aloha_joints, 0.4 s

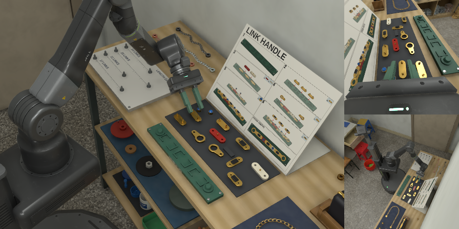R joints 2 54 93 -54 69 -34, 512 -226 900, -29 -75 -60, -93 36 0, 30. Torso joints 458. Base. Camera -397 -936 1972, 54 48 -69, 67 -74 0
[0.042, 0.936, 1.624, -0.950, 1.202, -0.589, 0.27, 0.458, 0.000, 0.000, 0.000]

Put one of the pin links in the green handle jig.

[0.043, 0.973, 1.631, -0.971, 1.173, -0.555, 0.27, 0.458, 0.000, 0.000, 0.000]
